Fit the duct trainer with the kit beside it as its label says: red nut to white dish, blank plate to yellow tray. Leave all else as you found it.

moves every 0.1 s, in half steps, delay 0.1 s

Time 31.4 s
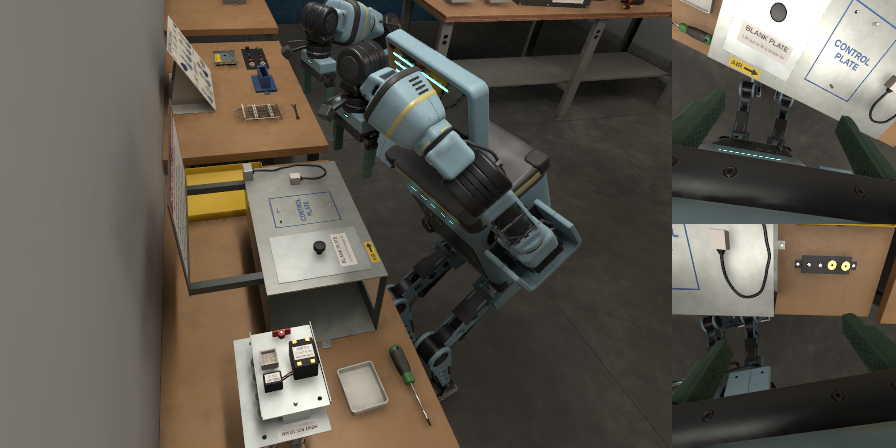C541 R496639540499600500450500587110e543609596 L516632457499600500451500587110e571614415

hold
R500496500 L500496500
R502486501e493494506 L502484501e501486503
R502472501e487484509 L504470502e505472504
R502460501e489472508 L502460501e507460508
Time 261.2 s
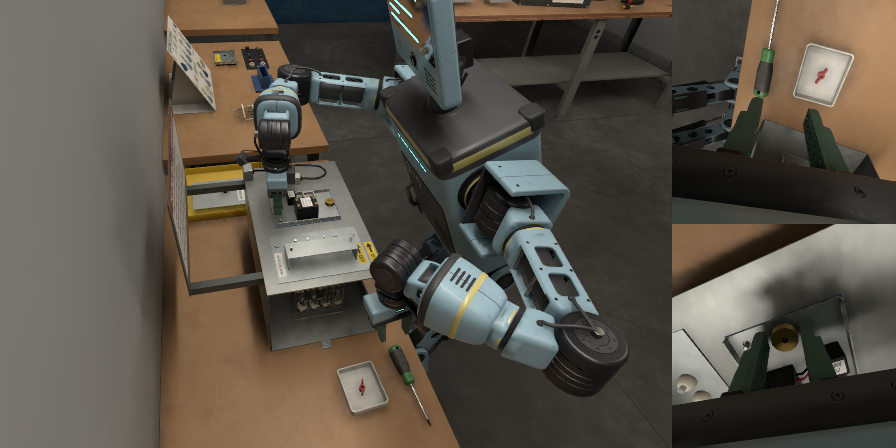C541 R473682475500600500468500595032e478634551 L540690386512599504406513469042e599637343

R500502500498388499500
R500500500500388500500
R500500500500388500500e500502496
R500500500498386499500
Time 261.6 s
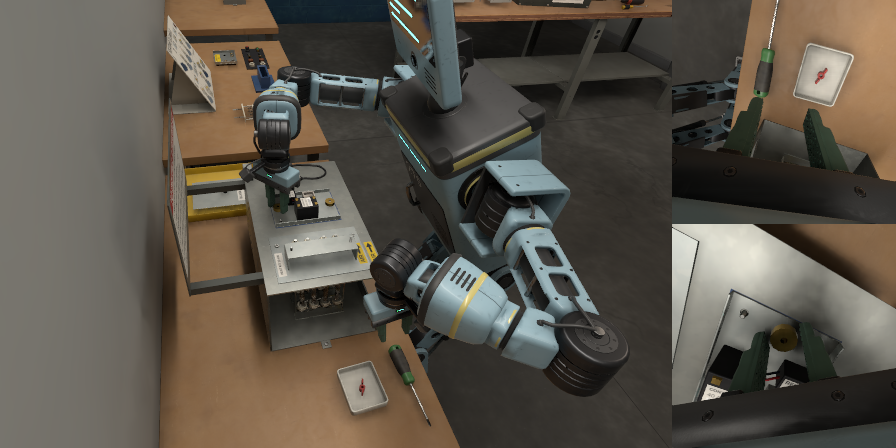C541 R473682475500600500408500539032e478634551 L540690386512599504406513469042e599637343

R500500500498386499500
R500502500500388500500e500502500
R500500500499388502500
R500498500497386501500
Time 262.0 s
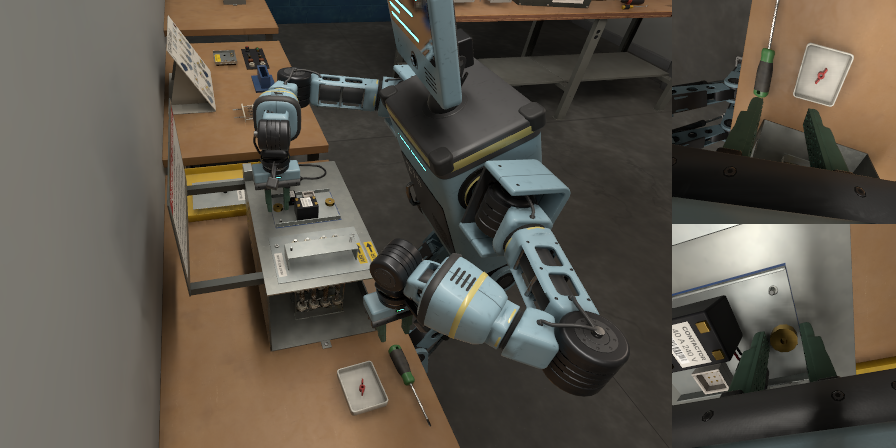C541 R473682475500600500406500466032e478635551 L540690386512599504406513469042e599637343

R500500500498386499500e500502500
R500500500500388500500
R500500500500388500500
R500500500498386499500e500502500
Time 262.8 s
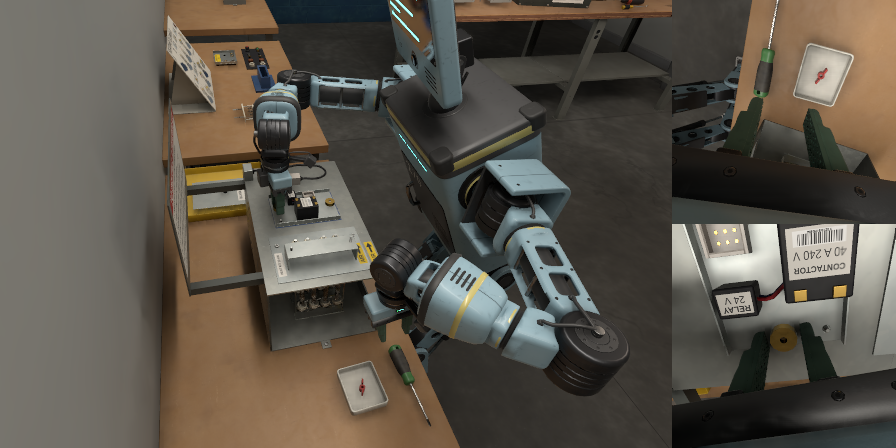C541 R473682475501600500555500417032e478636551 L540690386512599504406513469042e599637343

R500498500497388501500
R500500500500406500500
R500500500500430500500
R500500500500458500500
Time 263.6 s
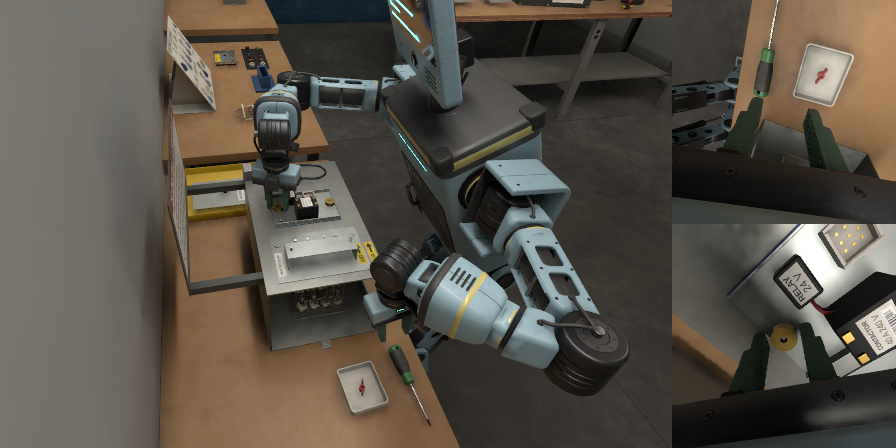C541 R473682475500600500596500472029e478637551 L540690386512599504406513469042e599637343

R498500499500580500500
R501500498500602500500
R501500498502612501500e500494500
R501500498502612501500
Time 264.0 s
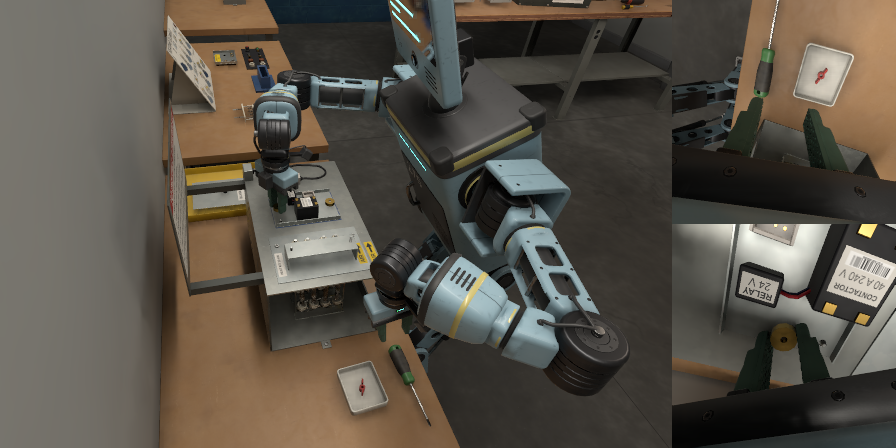C541 R473682475500600500563500423024e478637551 L540690386512599504406513469042e599637343

R501500498502612501500
R501500498502614501500e500496500
R501500498500614500500
R501500498500612500500
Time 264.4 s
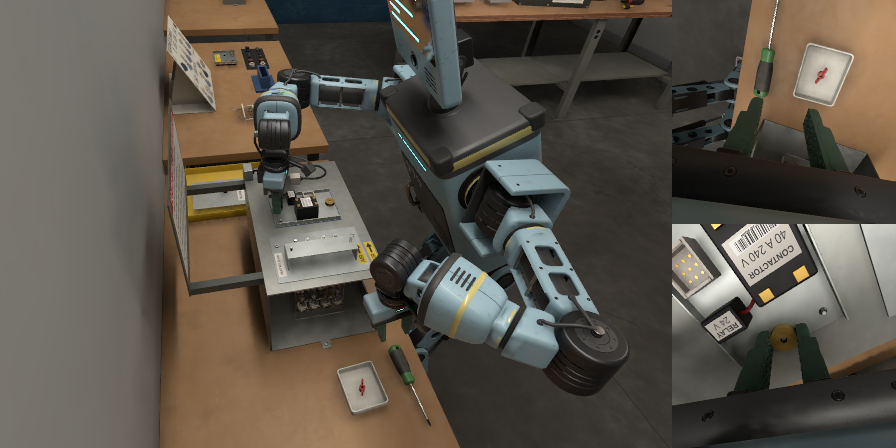C541 R473682475500600499473499404024e478636552 L540690386512599504406513469042e599637343

R501500498503612499500e500494496
R501500498503614499500
R499500497502614501500
R499500497500612500500e500496500
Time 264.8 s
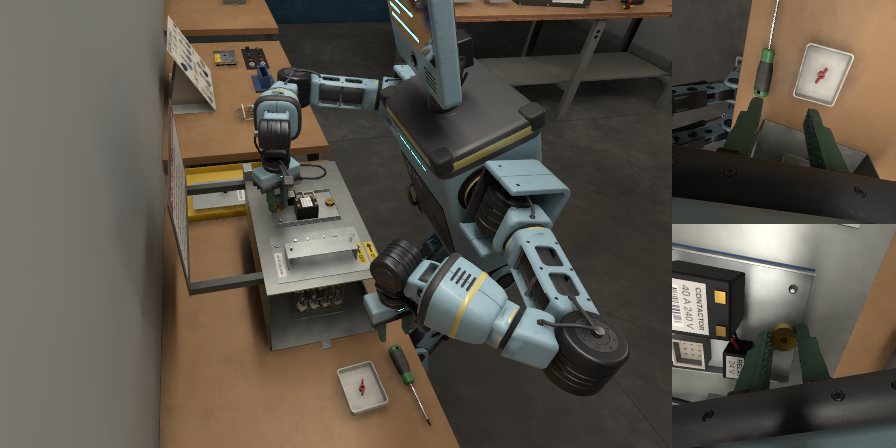C541 R473682475500600500415500448024e478635551 L540690386512599504406513469042e599637343

R499500497500612500500
R499500497500612500500
R499500497500614500500e500494500
R499500497500614500500
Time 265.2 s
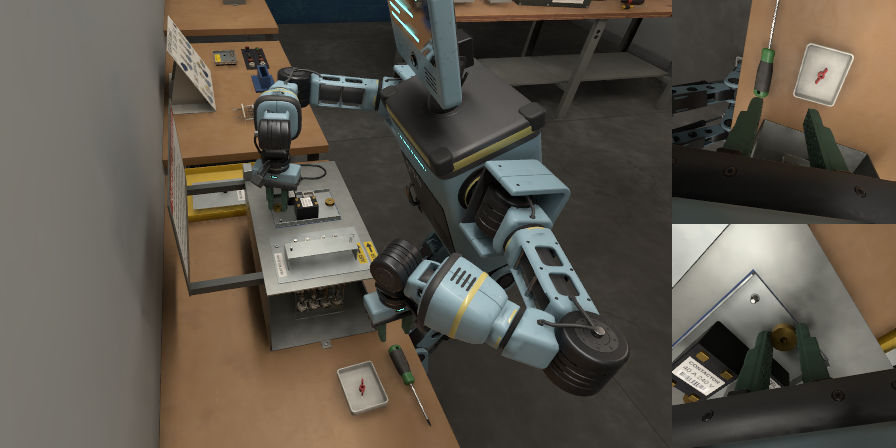C541 R473682475500600500404500529024e478635551 L540690386512599504406513469042e599637343

R499500497500612500500
R499500497500612500500e500496500
R499500497500614500500
R499500497502614501500
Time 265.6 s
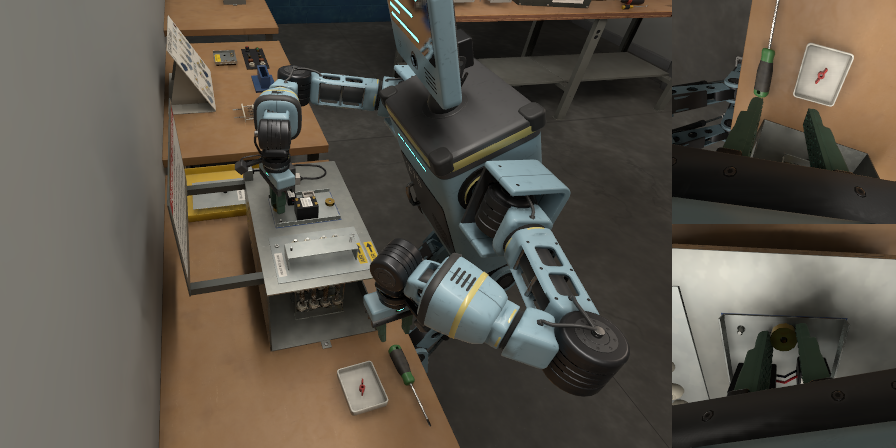C541 R473682475500600500469500595024e478634552 L540690386512599504406513469042e599637343

R499500497502612501500e501492498
R499500497500612500500
R498500499500614500500
R498500499503614499500e500492496
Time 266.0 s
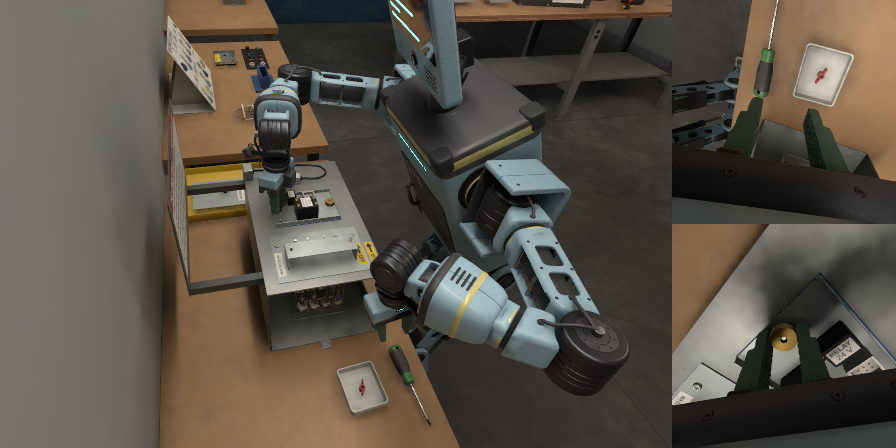C541 R473682475500600499551501586024e478633552 L540690386512599504406513469042e599637343

R498500499503612499500
R498500499502594501500
R498500499500568500510
R498500499500522500507
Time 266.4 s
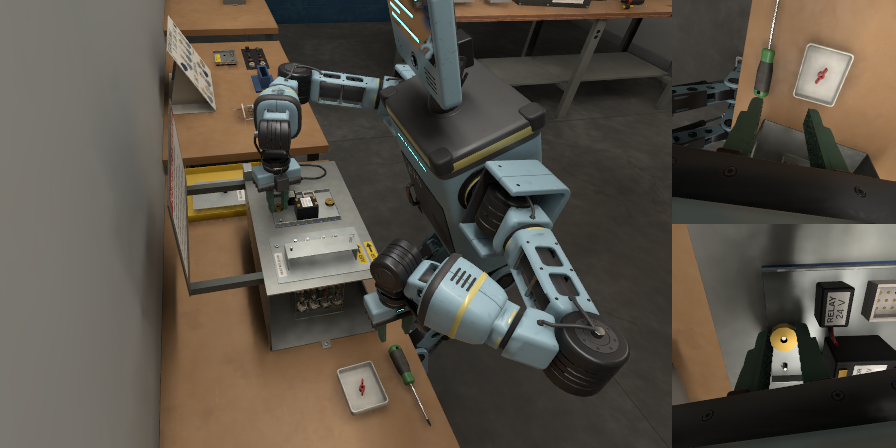C541 R473682475500600500592500539025e478632551 L540690386512599504406513469042e599637343

R500500500500472500500e500496500
R501500498500428500500
R500500500500402500500
R500500500498390499500e500504500
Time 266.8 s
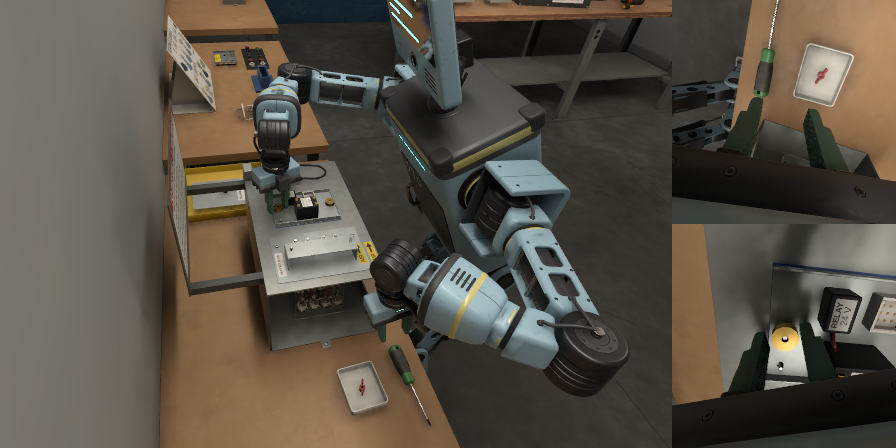C541 R473682474500600500570500571031e478632551 L540690386512599504406513469042e599637343

R500502500498388499500
R500500500500386500500
R500500500500386500500e500502500
R500500500498388499500
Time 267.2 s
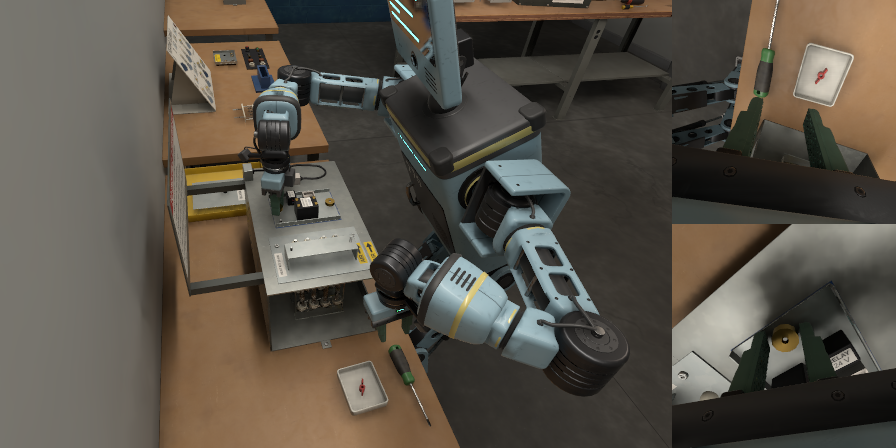C541 R473683474500600500503500600031e478633551 L540690386512599504406513469042e599637343

R500500500498388499500
R500500500499386502500e500502500
R500500500499386502500
R500500500500388500500
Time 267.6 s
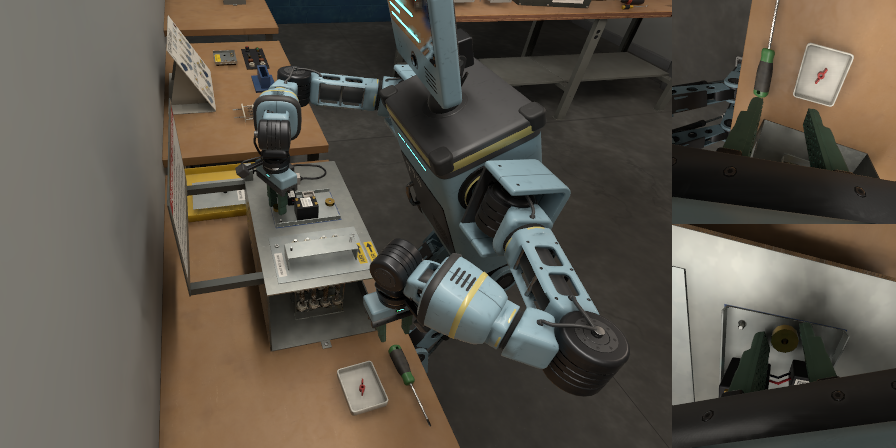C541 R473682474500600500420500560031e478634551 L540690386512599504406513469042e599637343

R500500500498388499500e500502500
R500500500498386499500
R500500500500386500500
R500502500500388500500e499502497
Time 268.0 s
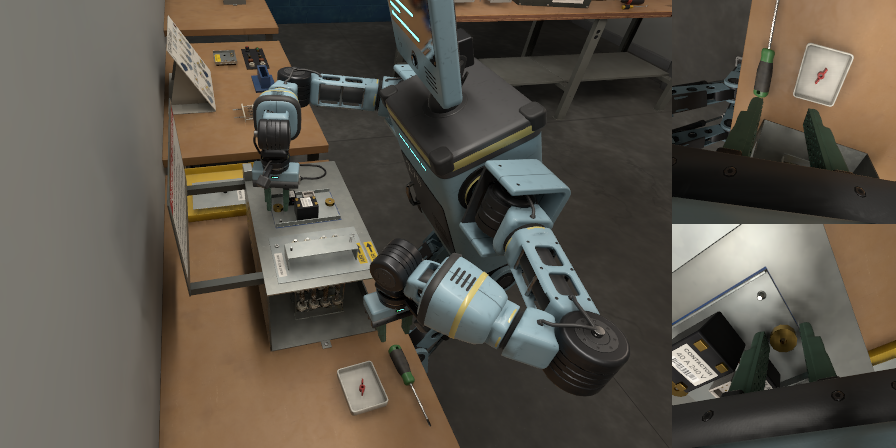C541 R473683474500600500402500480031e478635551 L540690386512599504406513469042e599637343

R500500500500388500500
R500498500498388499500
R500498500498386499500e501500503
R499500502499388502500
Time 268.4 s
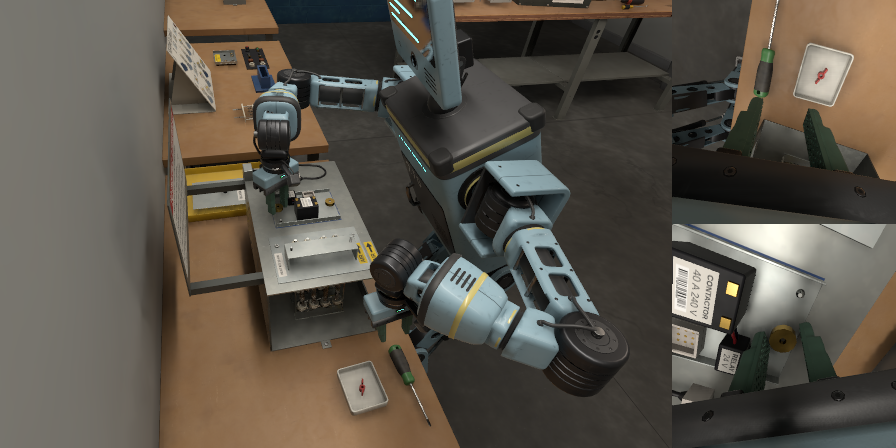C541 R473682474501600500451500413031e478636551 L540690386512599504406513469042e599637343

R500500500499388502500
R500502500498386499500
R500500500498386499500e500500500
R500500500500388500500
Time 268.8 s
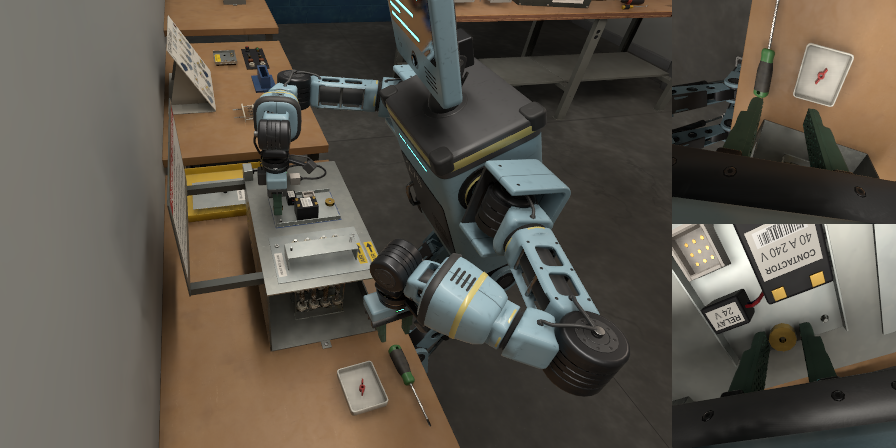C541 R473683475500600500533500406031e478636551 L540690386513599504406513469042e599637343

R501500498500388500500
R501502498498388499500e499502502
R500500500498402499500
R499498502500424500500
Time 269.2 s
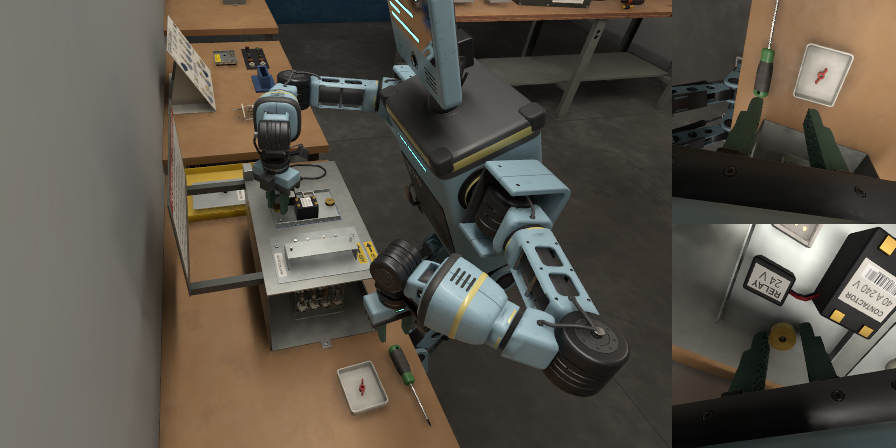C541 R473683474500600500591500458031e478637551 L540690386513599504406513469042e599637343

R500498500500452500500
hold
R500502500500496500500
hold
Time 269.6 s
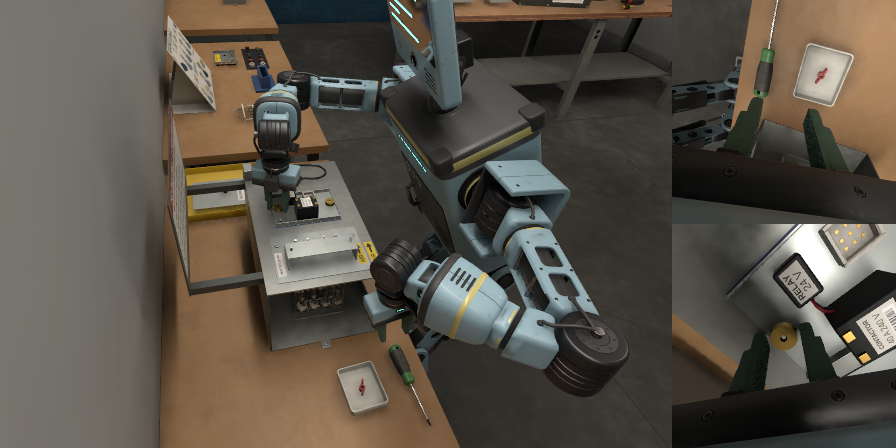C541 R473682474500600500598500479031e478637551 L540690386512599504406513469042e599637343

R500500500500500500468
R502500501500516500500
R502498501500540500500
R501500503500568500500e500494504
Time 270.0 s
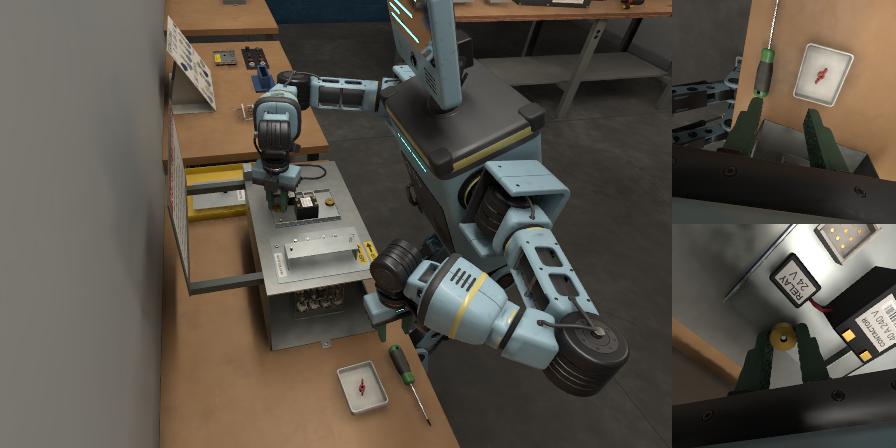C541 R473683475500600500594500465023e478637551 L540690386513599504406513469042e599637343

R502500501500594500500
R502500501500608500500
R502500501500612500500e501496503
R502500501500612500500
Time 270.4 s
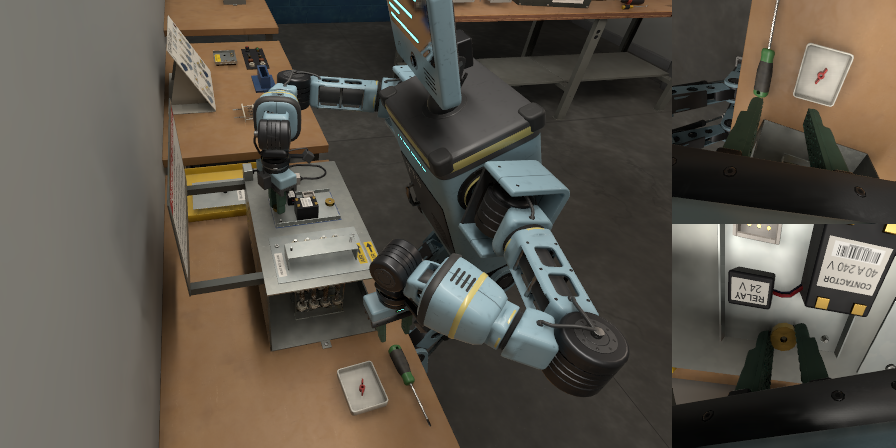C541 R473683475500600499544500410023e478636552 L540690386512599504406513469042e599637343

R502500501503612499500
R503500499503614499500e500496500
R503500499503614499500
R503500499503612499500
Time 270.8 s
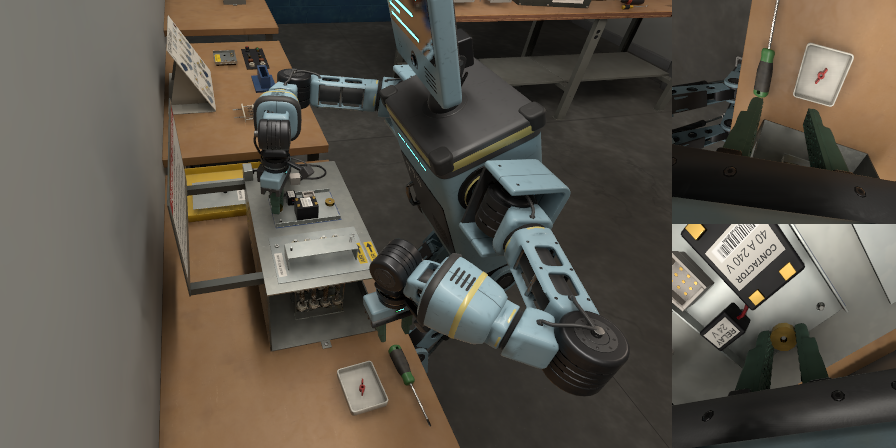C541 R472683475500600499461499408023e478636552 L540690386513599504406513469042e599637343

R503500499503612499500e500494500
R503500499501612498500
R501500498501614498500
R501500498501614498500
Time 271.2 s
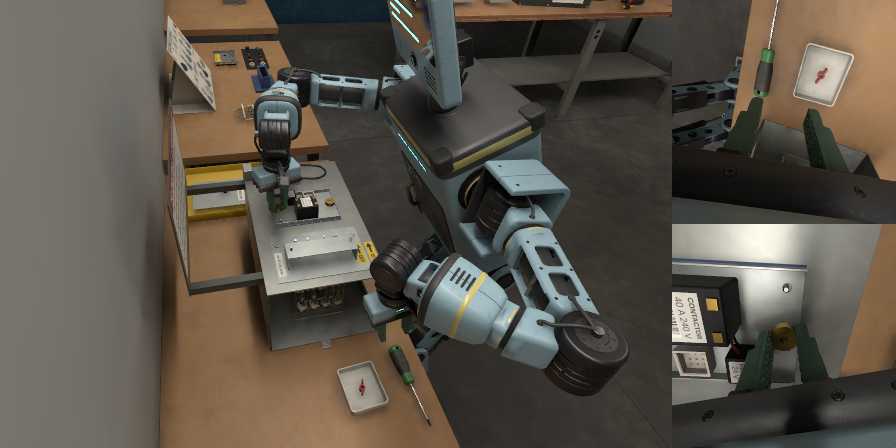C541 R473683475499600499405499468023e478635552 L540690386512599504406513469042e599637343

R501500498501612498500e500492496
R501500498501612498500
R501500498501614498500
R499500497501614498500
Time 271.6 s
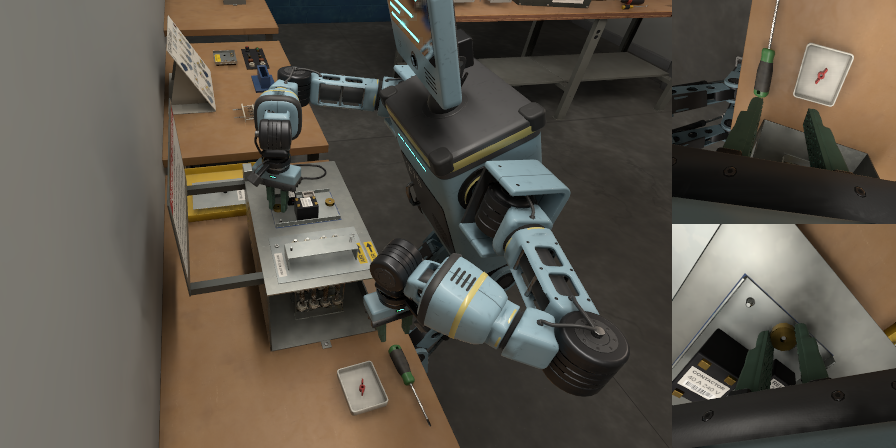C541 R473683475500600500414500551023e478635552 L540690386512599504406513469042e599637343

R499500497501612498500e501492498
R499500497500612500500
R499500497500614500500
R498500499502614501500
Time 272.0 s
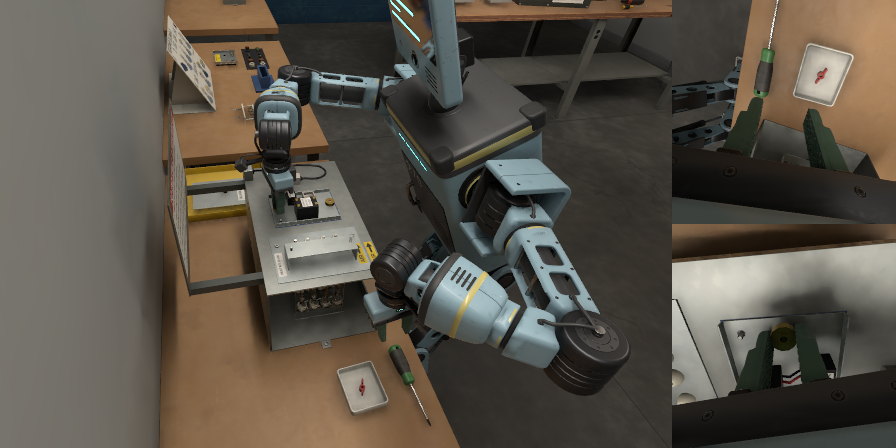C541 R473683475500600499481501598023e478634552 L540690386512599504406513469042e599636343

R498500499503614499500e500492500
R498500499503614499500
R498500499502612501500
R498500499502612501500e501492503
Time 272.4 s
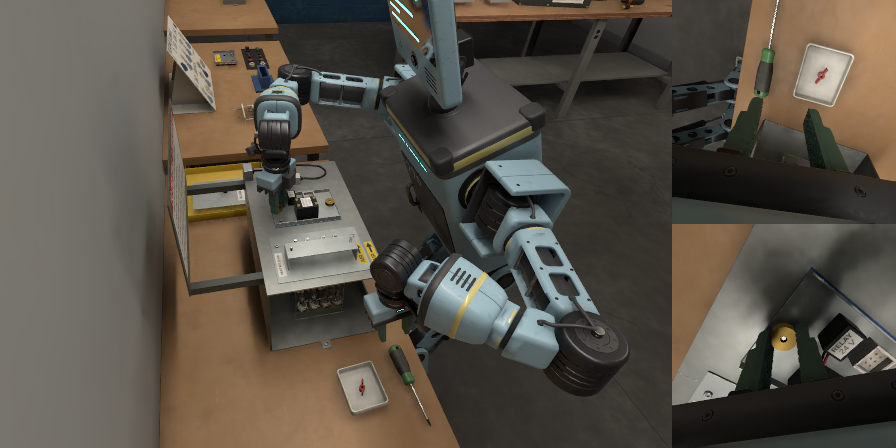C541 R473683475500600499561500579023e478633552 L540690386512599504406513469042e599637343

R499500502502602501500
R499500502503582499500
R499500502503544499510
R499500502500492500509
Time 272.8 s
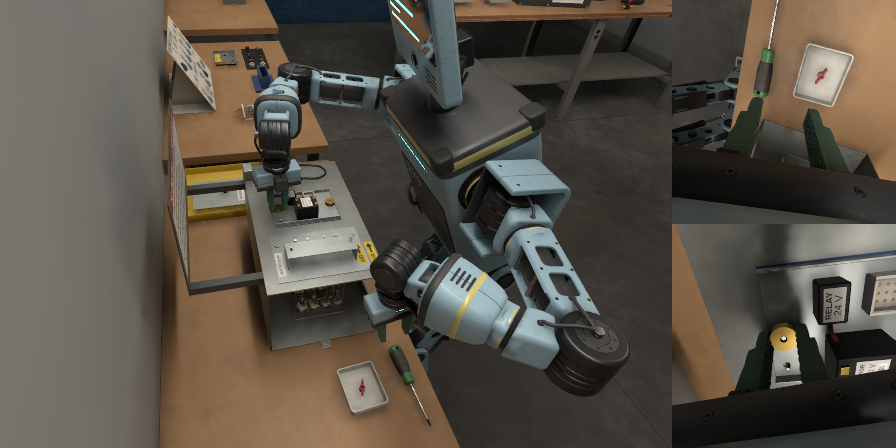C541 R473683475500600500595500532025e478632552 L540690386512599504406513469042e599637343

R500498500500444500500
R500500500500410500500e500498500
R501500498500394500500
R500500500500388500500
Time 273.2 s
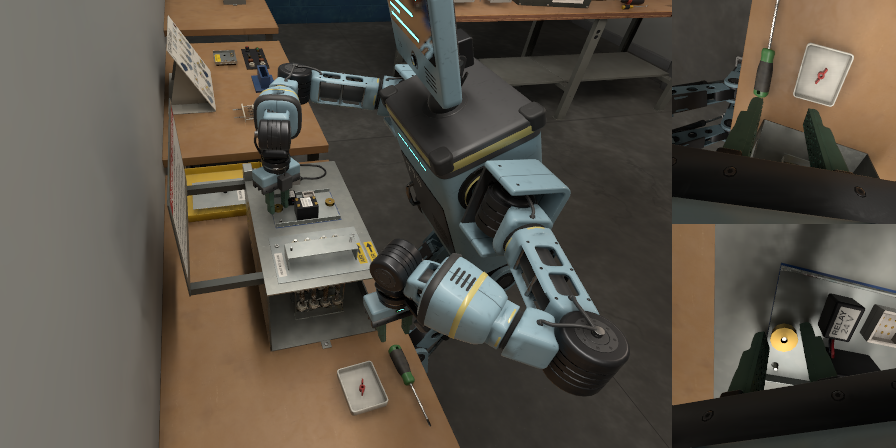C541 R473683475500600500561500579032e478632552 L540690386513599504406513469042e599637343

R500500500500386500500
R500500500500386500500e500502500
R500500500498388499500
R500500500498388499500
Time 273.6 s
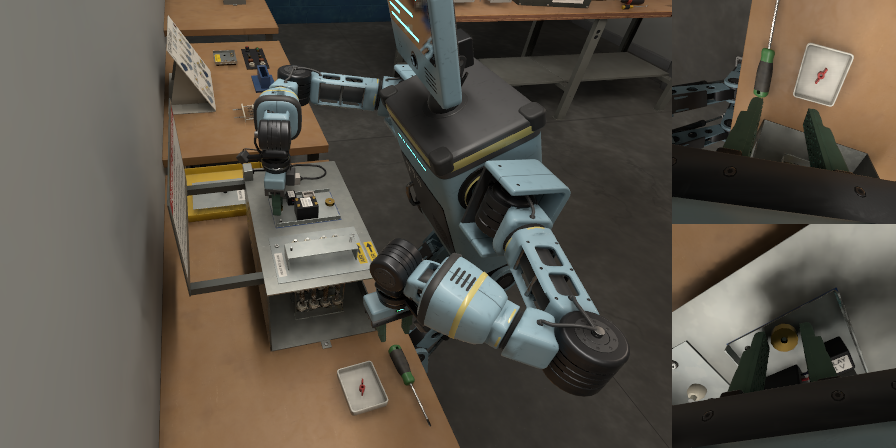C541 R473683475500600499480501598032e478634552 L540690386512599504406513469042e599637343

R500500500500388500500e500502500
R500500500500386500500
R500500500500386500500
R500502500500388500500e500502500
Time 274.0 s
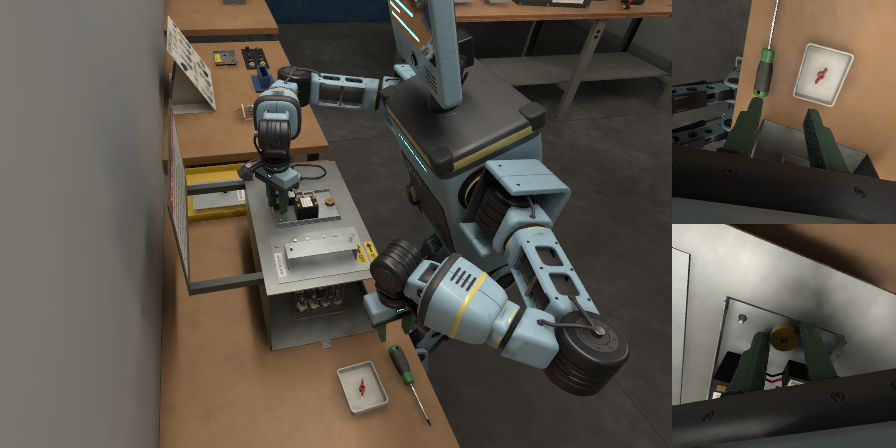C541 R473683475500600500413500550032e478635551 L540690386512599504406513469042e599637343

R500500500497388501500
R500498500497386501500
R500500500500386500500e500500500
R500500500500388500500
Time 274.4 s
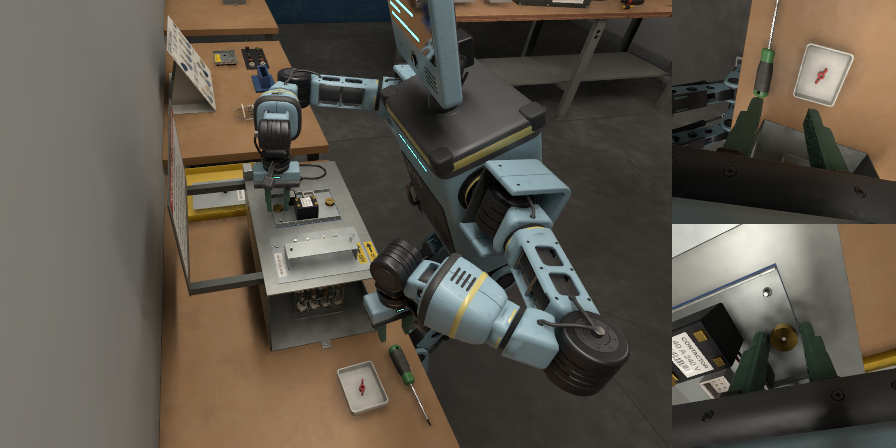C541 R473683475500600499403500478032e478636552 L540690386512599504406513469042e599637343

R500500500500388500500
R500500500500388500500e500502500
R500500500498386499500
R500500500497386501500
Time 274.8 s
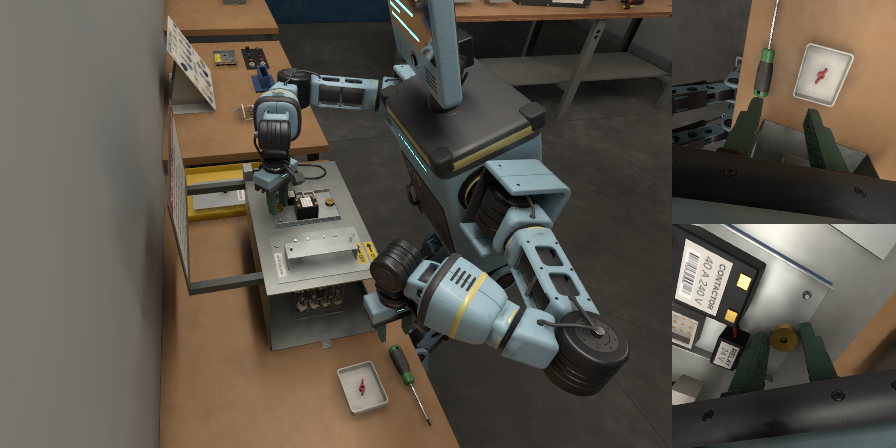C541 R473683475500600500452500412032e478636551 L540690386512599504406513469042e599637343

R500500500497388501500e500500504
R500500500500388500500
R500500500500388500500
R501502498500386500500e500502500
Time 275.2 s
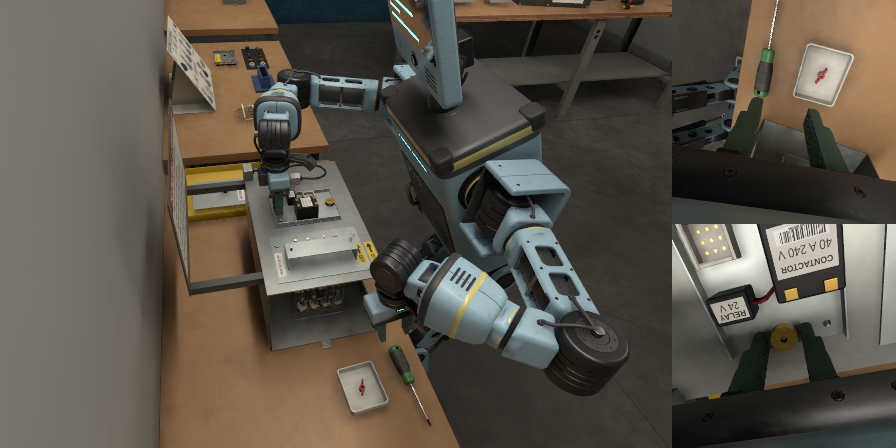C541 R473683475500600500544500410032e478637551 L540690386512599504406513469042e599637343

R500500500498386499500
R500498500498394499500
R500500500499416502500
R500500500499442502500e500496500
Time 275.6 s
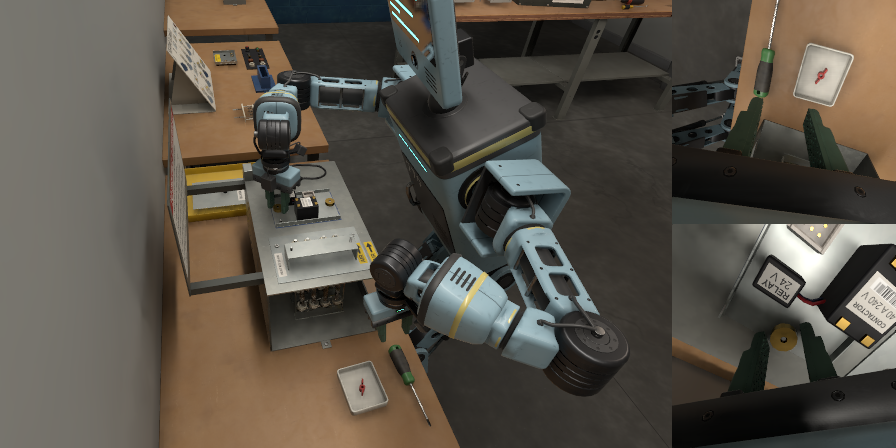C541 R473683475500600500594500466032e478637551 L540690386512599504406513469042e599637343

R500500500500470500500
hold
hold
R500500500500524500468
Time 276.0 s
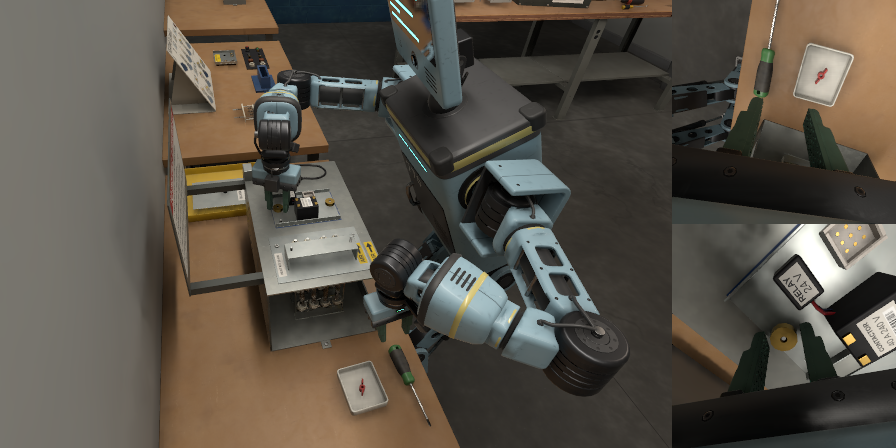C541 R473683475500600500598500479032e478637551 L540690386512599504406513469042e599637343

R500500500500552500500
R500500500501580498500
R500502500501602498500e500496500
R501502498502612501500
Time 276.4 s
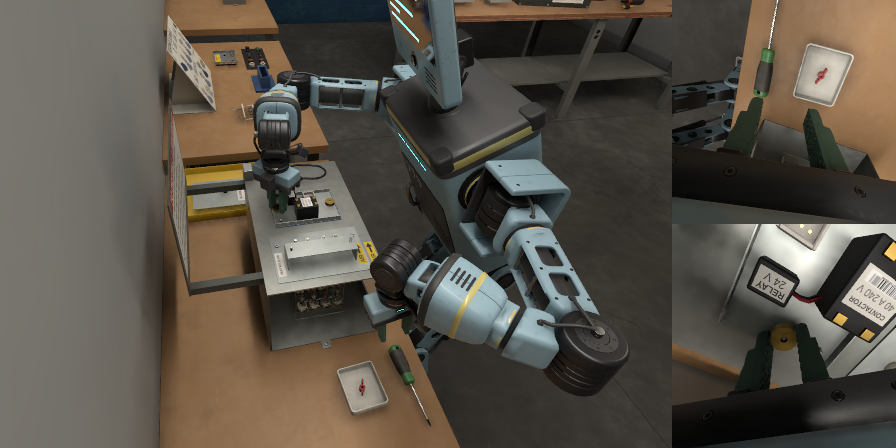C541 R473683475500600500571500430023e478637551 L540690386512599504406513469042e599637343

R502500501502612501500
R503500499500612500500e500496500
R503500499500614500500
R503500499503612499500
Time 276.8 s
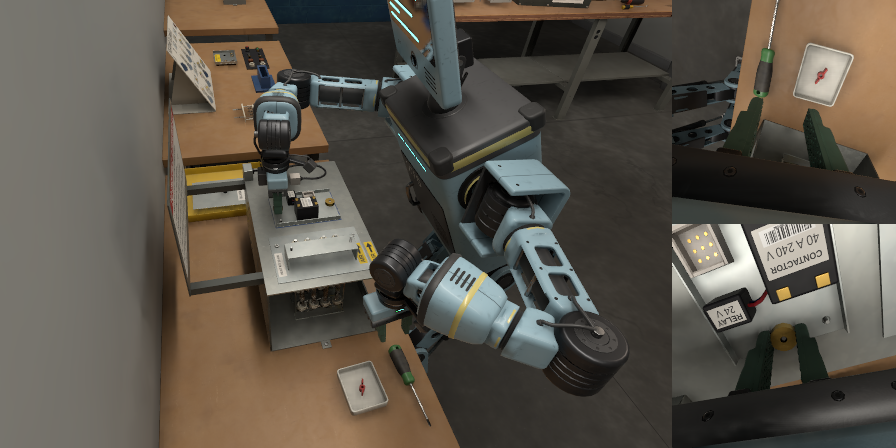C541 R473683475500600499494499400023e478636552 L540690386513599504406513469042e599637343

R503500499503612499500e500496500
R503500499503614499500
R501500498503614499500
R501500498503612499500e500496496
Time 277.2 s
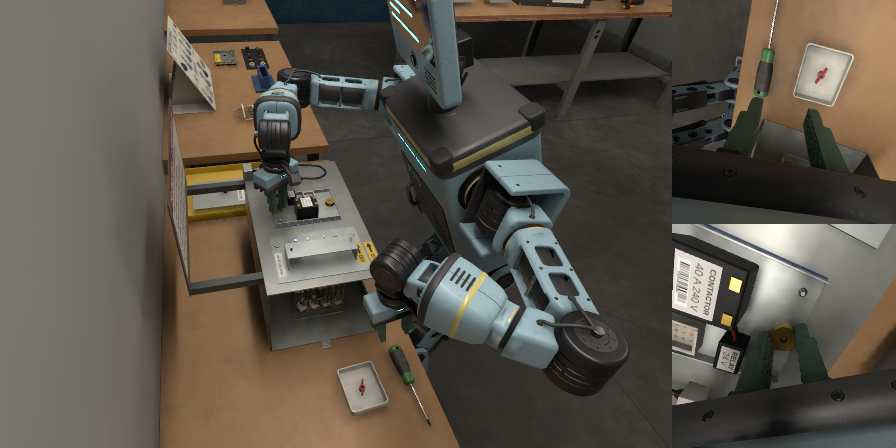C541 R473683475500600500428500431023e478636552 L540690386513599504406513469042e599637343

R501500498502612501500
R501500498500612500500
R501500498501612498500e500494500
R501500498501614498500
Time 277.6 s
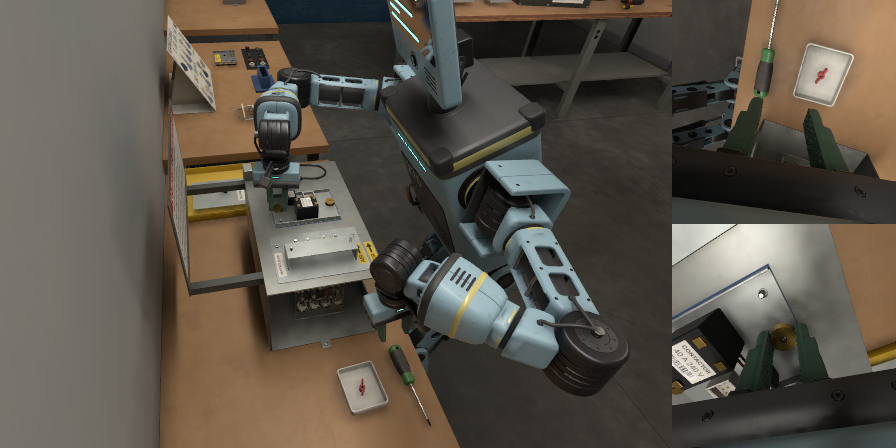C541 R473683475500600500402500518023e478635552 L540690386512599504406513469042e599637343

R501500498500614500500
R501500498500612500500e500496496
R501500498503612499500
R501500498503614499500
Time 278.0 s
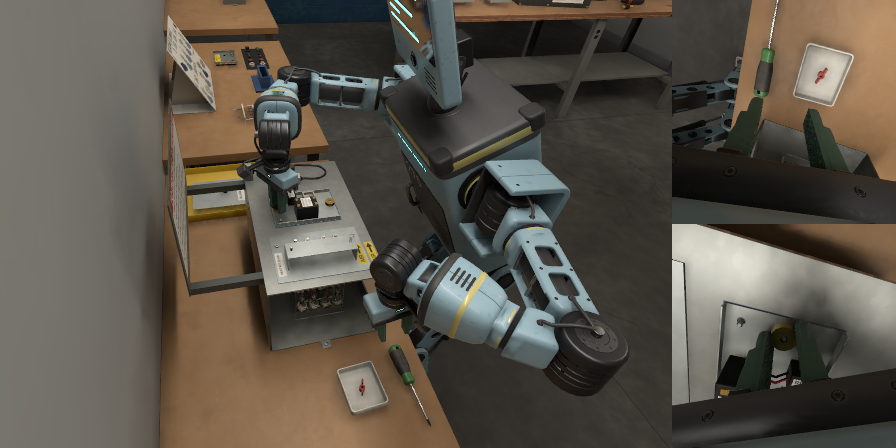C541 R473683475500600500440500580023e478634552 L540690386512599504406513469042e599637343

R499500497500614500500e500494500
R499500497502614501500
R500500500502612501500
R500500500502612501500e501492503
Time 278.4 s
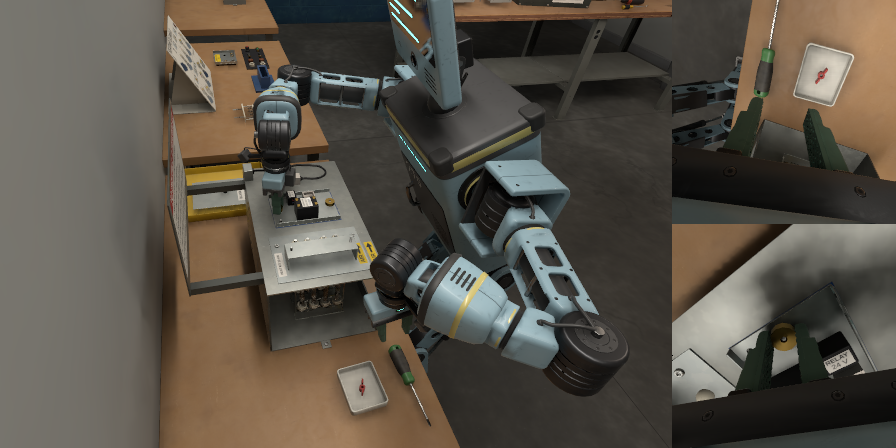C541 R473683475500600500531500595023e478633552 L540690386512599504406513469042e599637343

R500500500502614501500
R500500500502612501500
R500500500503594499500
R500500500503568499510e501492498
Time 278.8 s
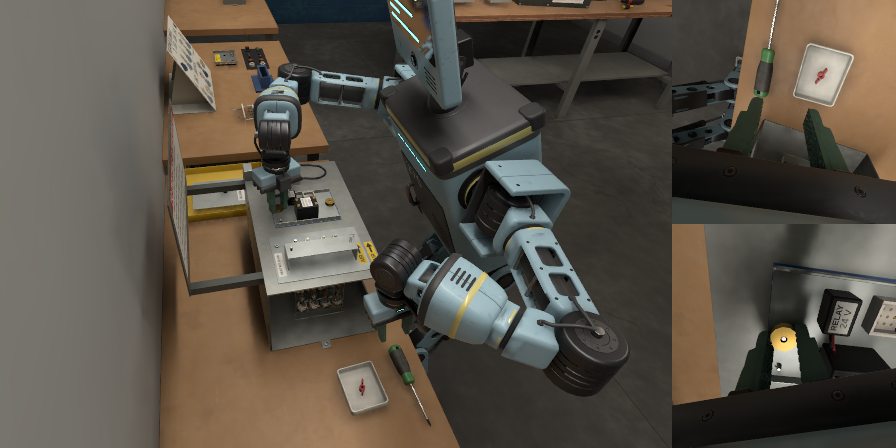C541 R473683475500600499590500544023e478633552 L540690386512599504406513469042e599637343

R500500500500522500509
R500500500500472500500
R500502500500430500500
R500500500500402500500
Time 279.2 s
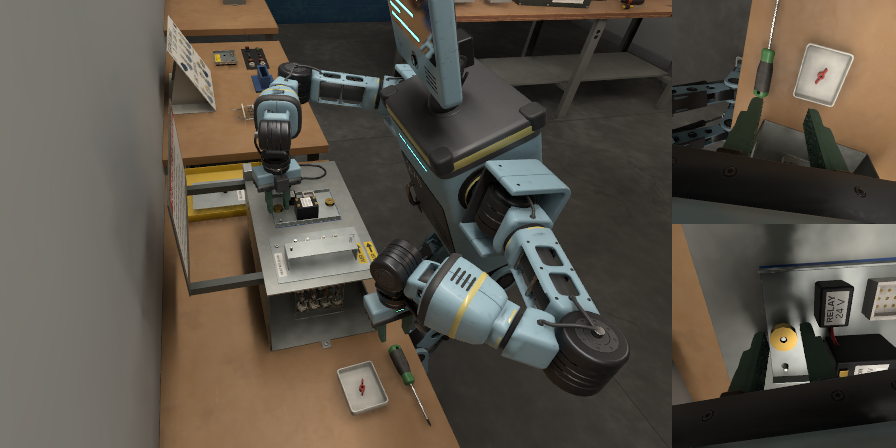C541 R473683475500600500588500548032e479632552 L540690386512599504406513469042e599637343

R500500500500390500500e500502500
R500500500500386500500
R500500500498386499500
R500500500498388499500e499502497
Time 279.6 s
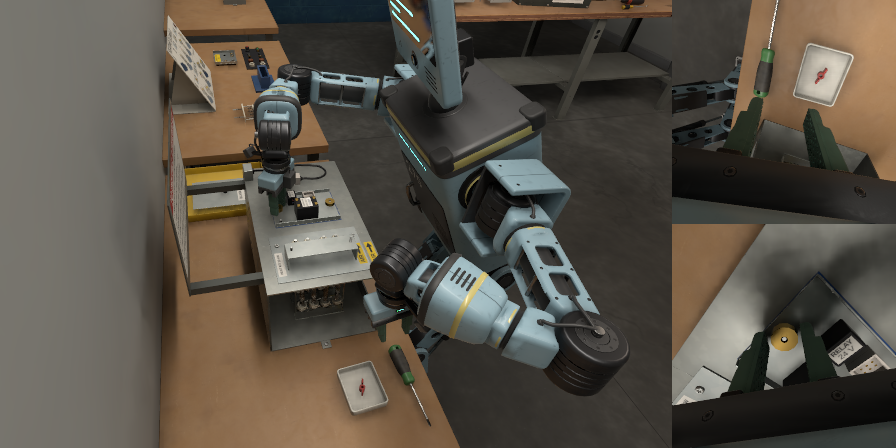C541 R473683475500600500514500599032e478634552 L540690386512599504406513469042e599637343

R500500500500388500500
R500500500500386500500
R500498500498386499500e500502500
R500500500498388499500
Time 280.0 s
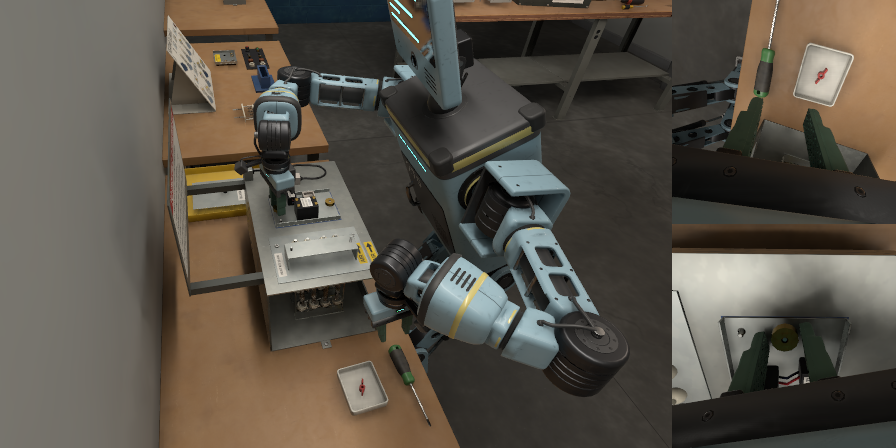C541 R473683475500600500435500576032e478634551 L540690386512599504406513469042e599637343

R500500500500388500500
R500502500500386500500e500502500
R500500500497386501500
R500500500497388501500
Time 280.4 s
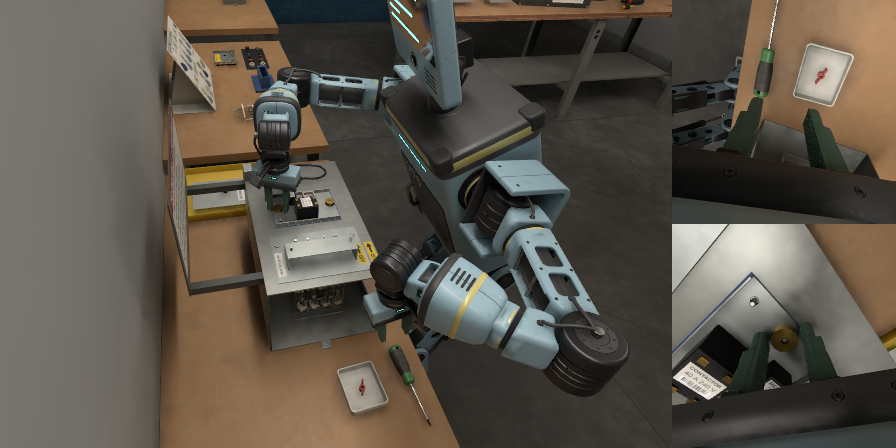C541 R473683475500600500400500501032e478635551 L540690386512599504406513469042e599637343

R500500500500388500500e500502500
R500500500500388500500
R500500500498388499500
R500500500498386499500e500500500
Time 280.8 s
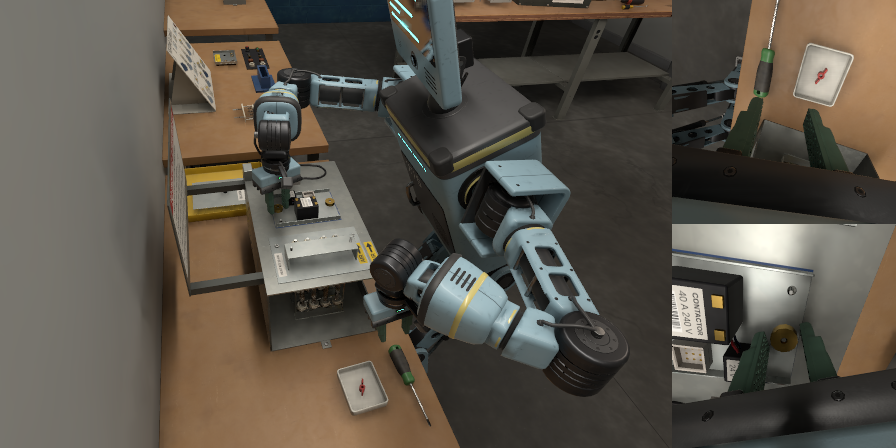C541 R473683475501600500433500426032e478636551 L540690386512599504406513469042e599637343

R500500500499386502500
R500500500499388502500
R500500500498388499500
R500500500498386499500e500500500
